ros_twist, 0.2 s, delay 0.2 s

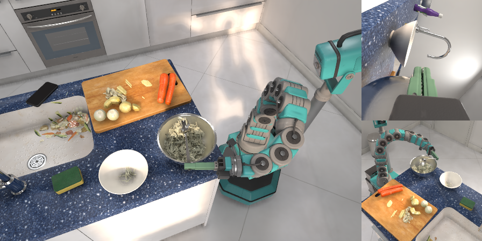R 563 244 970, 94 -34 0, 7 18 98, 1. Camera 711 583 1695, -21 -57 -79, -94 35 0

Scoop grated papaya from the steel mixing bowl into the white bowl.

twist: {linear: {x: 0.000, y: 0.000, z: 0.000}, angular: {x: 0.00, y: 0.00, z: 0.00}}
gripper: {position: 0.000}
